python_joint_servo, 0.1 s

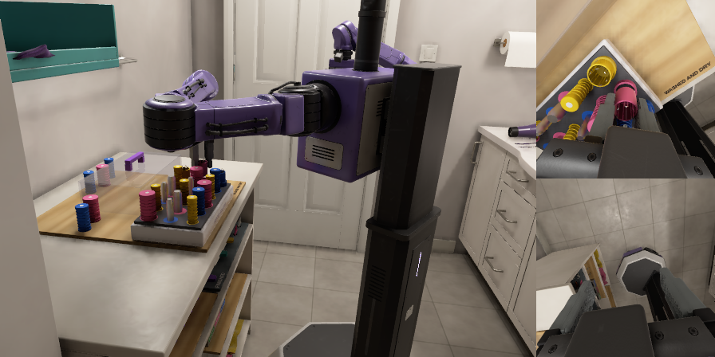R joints 154 89 56 123 45 152 -149, 352 -372 1063, 0 0 -100, -83 -55 0, 94. L joints 85 80 99 134 -51 -114 73, 372 277 915, 0 0 -100, -30 -95 0, 31. Torso joints 691. Camera -467 946 1266, 62 -70 -34, -74 -67 4
right.servo_j([2.685, 1.555, 0.981, 2.154, 0.789, 2.647, -2.594])
right.gripper.move(0.094)
left.servo_j([1.480, 1.399, 1.723, 2.330, -0.882, -1.994, 1.281])
left.gripper.move(0.031)
torso.move(0.691)

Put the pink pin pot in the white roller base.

right.servo_j([2.686, 1.555, 0.981, 2.155, 0.788, 2.648, -2.595])
left.servo_j([1.473, 1.402, 1.719, 2.333, -0.894, -1.983, 1.271])
left.gripper.move(0.026)
